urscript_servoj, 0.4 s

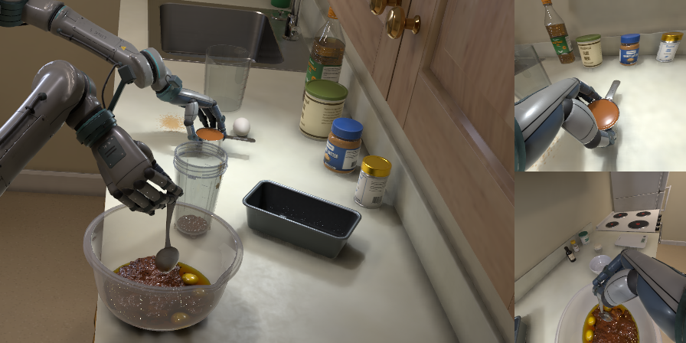R joints 111 72 99 124 13 126 -84, 539 -297 257, 73 19 -65, 16 -98 -10, 0, tips 15 43 121, 22 54 121, 3 52 124, -12 55 117, -27 63 107. L joints 119 58 47 90 -102 -36 100, 694 300 35, 32 -41 -85, -85 -53 -7, 59, tips 15 -11 123, 22 -85 123, 4 -84 123, -12 -78 120, -28 -79 107. Torso joints 765. Camera 393 -1357 916, 22 84 -49, 98 -17 14
servoj([1.9408, 1.2636, 1.7332, 2.1642, 0.2205, 2.1992, -1.4716]) # right
rq_move(255) # right
set_thumb([0.015, 0.043, 0.121]) # right
set_index([0.022, 0.054, 0.121]) # right
set_middle([0.003, 0.052, 0.124]) # right
set_ring([-0.012, 0.055, 0.117]) # right
set_little([-0.027, 0.063, 0.107]) # right
servoj([2.0826, 1.0095, 0.8209, 1.5743, -1.7754, -0.6230, 1.7389]) # left
rq_move(93) # left
set_thumb([0.015, -0.011, 0.123]) # left
set_index([0.022, -0.085, 0.123]) # left
set_middle([0.004, -0.084, 0.123]) # left
set_ring([-0.012, -0.078, 0.120]) # left
set_little([-0.028, -0.079, 0.107]) # left
set_torso([0.765])

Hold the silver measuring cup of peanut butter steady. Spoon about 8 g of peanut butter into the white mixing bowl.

servoj([1.9383, 1.2704, 1.7377, 2.1688, 0.2289, 2.1863, -1.4702]) # right
rq_move(253) # right
set_thumb([0.021, 0.078, 0.098]) # right
set_index([0.019, 0.031, 0.110]) # right
set_middle([0.006, 0.032, 0.112]) # right
set_ring([-0.012, 0.054, 0.117]) # right
servoj([2.0805, 1.0094, 0.8207, 1.5741, -1.7832, -0.6201, 1.7428]) # left
rq_move(134) # left
set_thumb([0.015, -0.029, 0.120]) # left
set_index([0.021, -0.070, 0.123]) # left
set_middle([0.004, -0.081, 0.122]) # left
